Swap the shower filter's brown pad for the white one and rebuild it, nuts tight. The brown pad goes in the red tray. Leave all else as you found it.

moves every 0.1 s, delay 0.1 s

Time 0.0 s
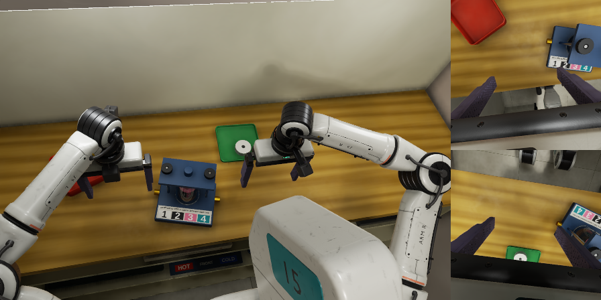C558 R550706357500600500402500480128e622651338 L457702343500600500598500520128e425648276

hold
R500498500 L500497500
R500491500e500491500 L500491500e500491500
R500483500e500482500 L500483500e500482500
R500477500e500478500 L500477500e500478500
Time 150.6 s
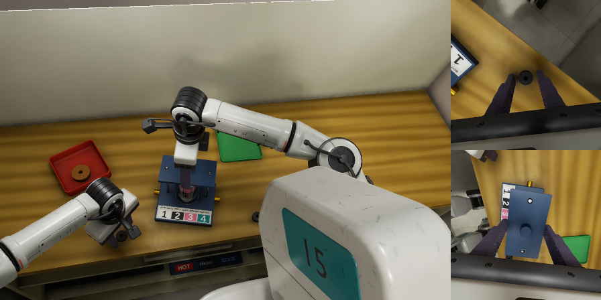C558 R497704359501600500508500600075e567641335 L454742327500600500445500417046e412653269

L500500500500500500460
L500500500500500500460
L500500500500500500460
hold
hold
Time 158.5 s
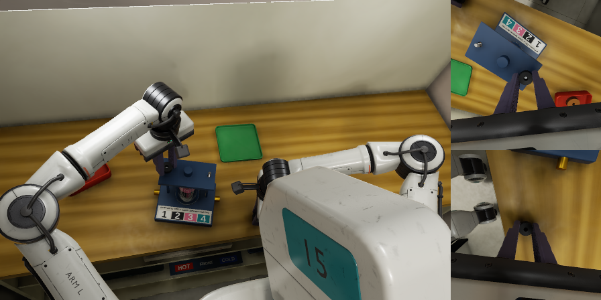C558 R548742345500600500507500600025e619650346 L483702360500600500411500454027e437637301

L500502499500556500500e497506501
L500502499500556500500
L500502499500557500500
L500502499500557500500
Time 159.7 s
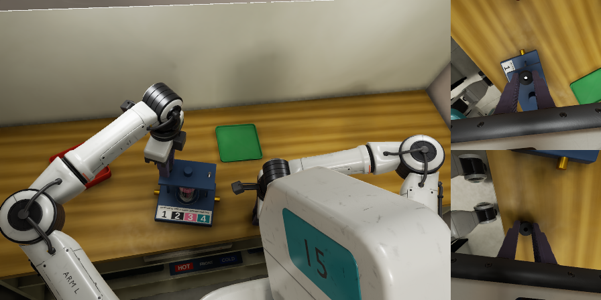C558 R548742345500600500507500600025e619650346 L483702360500600500545500589027e435645303

L499502500500557500500
L499502500500556500500
L499502500500556500500
L499502500500556500500e500503501
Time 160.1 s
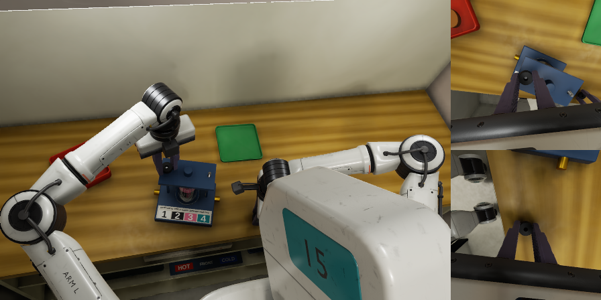C558 R548742345500600500507500600025e619650346 L483702360500600500596500526027e435648304

L500502500500556500500
L500502500500553500510
L500502500500533500508
L500502500500512500500
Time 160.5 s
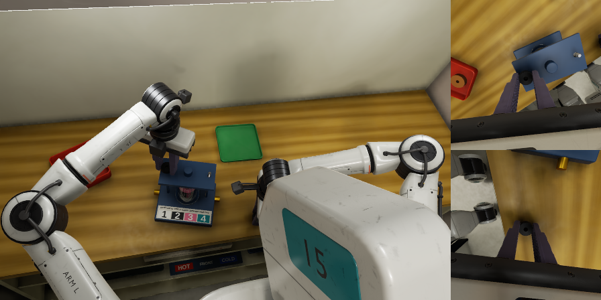C558 R548742345500600500507500600025e619650346 L483702360500600500591500459027e435649304

hold
hold
hold
hold
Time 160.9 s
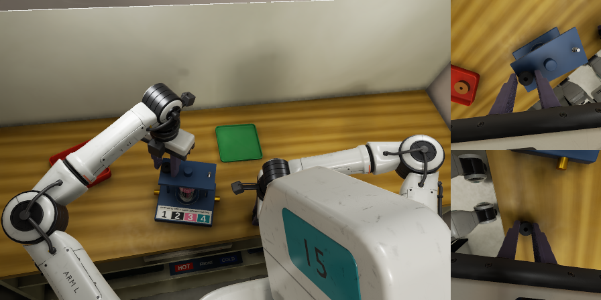C558 R548742345500600500507500600025e619650346 L483703360500600500590500457035e435650304

hold
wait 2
L500500500500477500500
L500500500500454500500
L500500500500445500500e500493498
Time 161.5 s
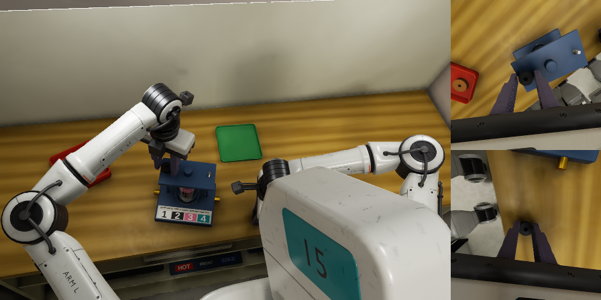C558 R548742345500600500507500600025e619650346 L483703360500600500598500479035e435649304

L500500500500444500500
L500500500500444500500
L500500500500445500500
L500500500500445500500
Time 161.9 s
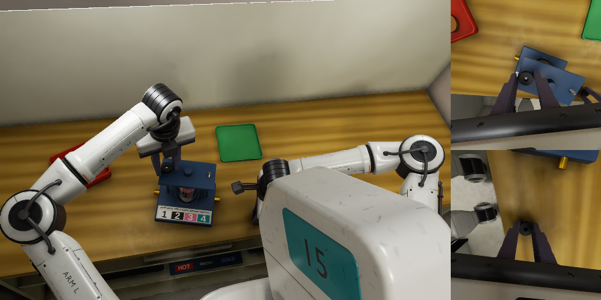C558 R548742345500600500507500600025e619650346 L483703360500600500581500559035e435647303

L500500500500444500500e501493498
L500500500500444500500
L500499500500445500500
L500500500500445499500
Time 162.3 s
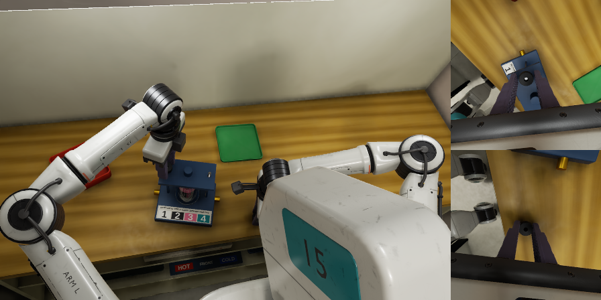C558 R548742345500600500507500600025e619650346 L483703360500600500511500599035e435644303

L500500500500444500500e500493497
L500500500500444500500
L501499500500444500500
L500500500500444500500
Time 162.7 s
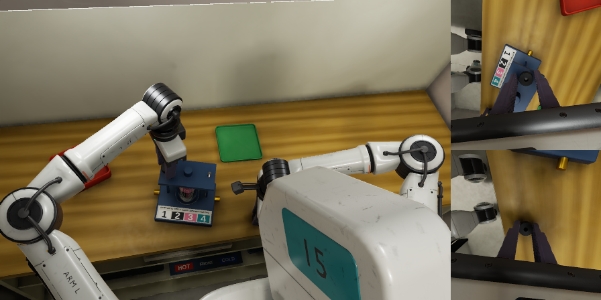C558 R548742345500600500507500600025e619650346 L483703360500600500433500575035e436642302

L500500500500445500500e501491497
L500500500500445500500
L500500500500444500500
L500500500500444500500
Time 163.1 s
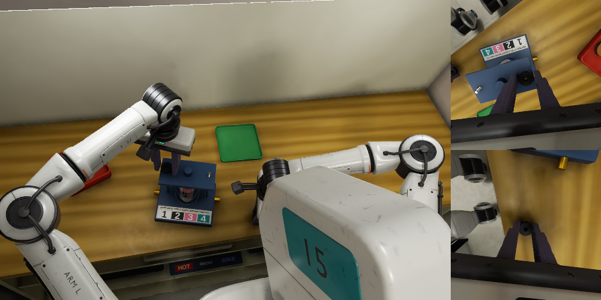C558 R548742345500600500507500600025e619650346 L483703360500600500400500501035e436638301

L500500500500445501500
L500500500500445501500e504490498
L500500500500444500500
L500499500500444500500
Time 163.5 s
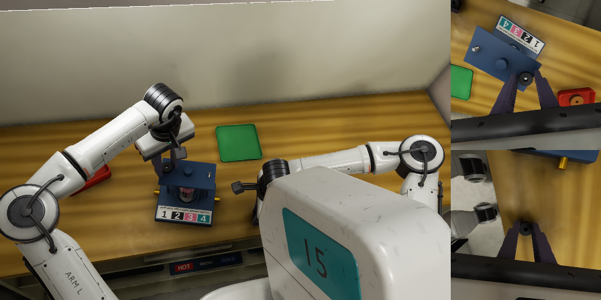C558 R548742345500600500507500600025e619650346 L483703360500600500433500426035e438635300

L500500500500445500500
L500500500500445500500
L500500500500444500500e505488497
L500499500500444500500
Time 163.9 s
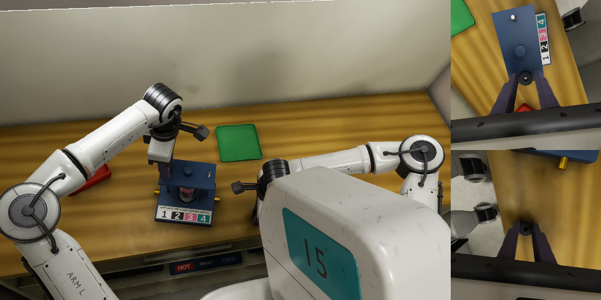C558 R548742345500600500507500600025e619650346 L483703360500600500510500400035e439631299

L500499500500448500500
L500500500500468500500
L500500500500489500500
hold
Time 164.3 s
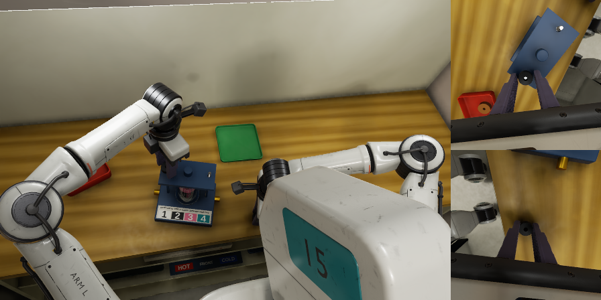C558 R548742345500600500507500600025e619650346 L483703360500600500564500424035e440628298

L500500500500500500465
hold
hold
hold
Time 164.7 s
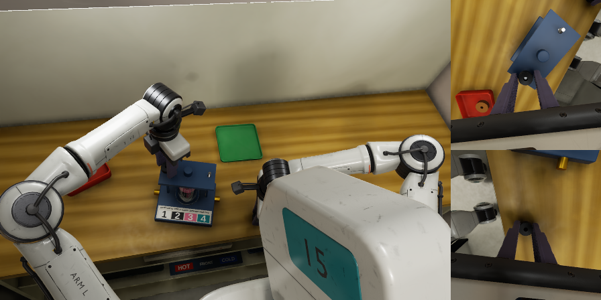C558 R548742345500600500507500600025e619650346 L483703360500600500565500424026e440628298

L500500500500504500500
L500501500500523500500
L500501500500544500500
L500501500500554500500
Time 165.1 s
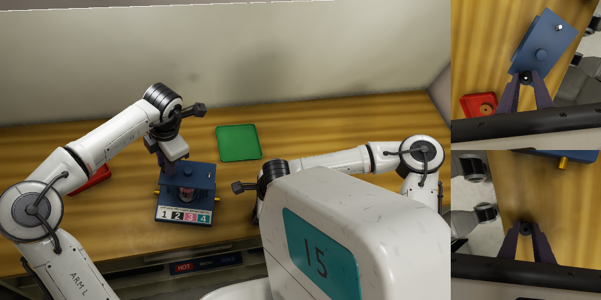C558 R548742345500600500507500600025e619650346 L483703360500600500545500411025e439630299

L500501500500556500500
L500501500500556500500
L500501500500555500500e498506501
L500501500500555500500
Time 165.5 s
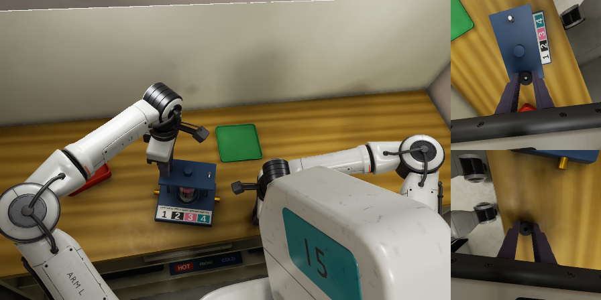C558 R548742345500600500507500600025e619650346 L483703360500600500464500407025e438634300

L500501500500556500500
L500501499500556500500
L500501499500556500500
L500501499500556500500
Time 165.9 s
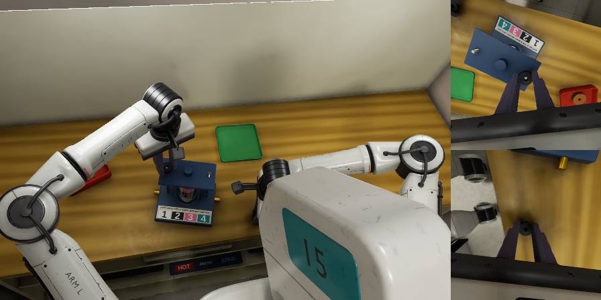C558 R548742345500600500507500600025e619650346 L483703360500600500407500464025e437638301

L500501499500555500500e498505501
L500501499500555500500
L500501499500556500500
L500501500500556500500
